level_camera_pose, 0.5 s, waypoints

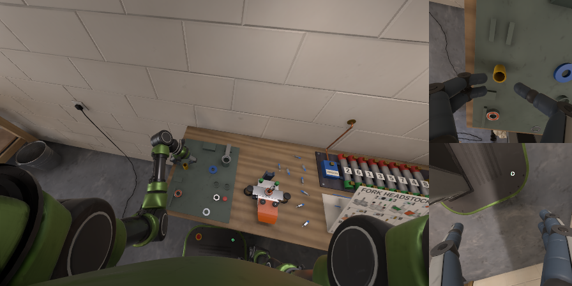R 206 1189 -87, 3 100 8, 37 -9 92, 126, tips 0 -75 146, 12 74 147, -12 74 147. L -168 833 395, 0 100 0, 99 0 -12, 40, tips 0 29 130, 12 -28 130, -12 -28 130. Base. Camera 1726, 0 84 54, 100 0 0
R551797228503600508537491592126t500500500i500500500m500500500 L458708349500600500599500488040t500500500i500500500m500500500 B500500500

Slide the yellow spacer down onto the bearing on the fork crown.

R552797228503600508537491592126 L458719348500600500599500489041
